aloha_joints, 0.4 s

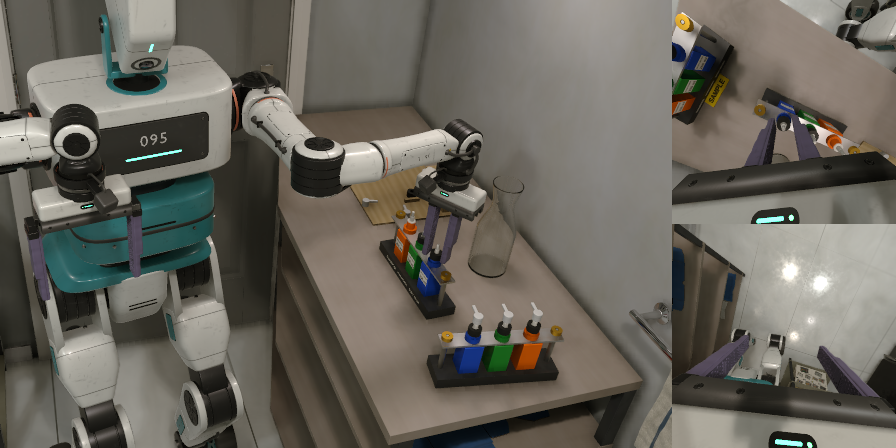R joints 121 47 -91 121 -61 97 -104, 332 -168 257, 0 0 -100, 0 -100 0, 128. L joints 97 -10 92 105 84 88 -159, 353 506 122, 0 0 -100, -90 -43 0, 30. Torso joints 325. Base. Camera 1310 -382 1088, -67 45 -58, 49 87 10
[1.691, -0.179, 1.602, 1.832, 1.458, 1.533, -2.779, 0.24, 2.108, 0.812, -1.589, 2.118, -1.059, 1.692, -1.808, 1.00, 0.325, 0.000, 0.000, 0.000]

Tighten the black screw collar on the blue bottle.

[1.668, -0.179, 1.578, 1.833, 1.476, 1.558, -2.085, 0.24, 2.108, 0.813, -1.589, 2.118, -1.060, 1.692, -1.808, 1.00, 0.325, 0.000, 0.000, 0.000]
